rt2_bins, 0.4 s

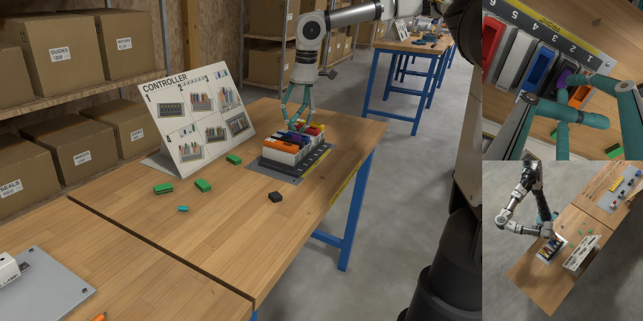R 337 -480 991, 0 2 -100, 34 94 2, 39, tips 0 53 154, 10 6 199, -10 6 199. Base. Camera 288 504 1398, 20 -86 -48, -97 -24 2

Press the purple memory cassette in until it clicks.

0 129 127 124 127 128 128 200 128 128 128 128 128 128 128 128 128 128 128 128
